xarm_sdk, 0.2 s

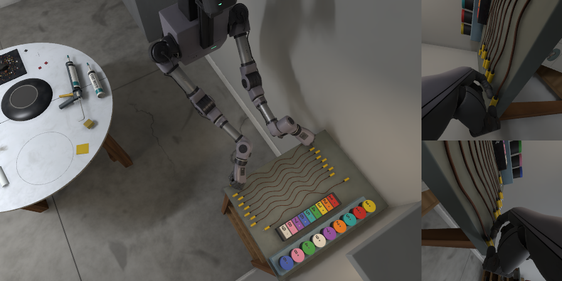R 693 -225 6, -4 -66 -75, 98 -16 9, 4, tips 16 33 106, 22 59 106, 5 44 72, -11 40 64, -27 37 57. L 716 294 7, 2 66 -75, -99 -7 -8, 4, tips 16 -33 106, 22 -60 106, 5 -44 72, -11 -40 64, -27 -37 57. Base. Camera 897 -479 1367, -33 20 -92, 54 84 -1
right.set_servo_cartesian([692.6, -225.0, 5.9, 173.4, 40.6, 76.3])
right.set_gripper_position(35)
right.move_thumb(16.4, 32.6, 106.0)
right.move_index(22.1, 59.5, 105.9)
right.move_middle(5.0, 43.6, 71.8)
right.move_ring(-11.3, 39.9, 63.8)
right.move_little(-27.1, 37.5, 57.3)
left.set_servo_cartesian([716.2, 293.7, 6.6, -173.6, 40.7, -81.9])
left.set_gripper_position(37)
left.move_thumb(16.3, -32.6, 106.0)
left.move_index(22.2, -60.0, 105.9)
left.move_middle(5.0, -43.5, 71.8)
left.move_ring(-11.4, -40.2, 64.1)
left.move_little(-27.1, -37.5, 57.3)
base.move(0.0, 0.0, 0.0)

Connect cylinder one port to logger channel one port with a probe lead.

right.set_servo_cartesian([694.5, -225.3, 6.2, 173.0, 42.1, 75.5])
right.set_gripper_position(107)
right.move_thumb(15.4, 27.7, 109.0)
right.move_index(22.1, 62.5, 109.9)
right.move_middle(5.0, 43.6, 74.2)
right.move_ring(-11.3, 40.2, 66.1)
right.move_little(-27.0, 37.5, 59.6)
left.set_servo_cartesian([718.2, 293.0, 5.9, -172.7, 42.1, -80.8])
left.set_gripper_position(105)
left.move_thumb(15.3, -28.6, 109.0)
left.move_index(22.2, -63.0, 109.9)
left.move_middle(5.0, -43.5, 74.2)
left.move_ring(-11.3, -40.2, 66.4)
left.move_little(-27.0, -37.5, 59.6)
base.move(0.1, 0.0, 0.0)
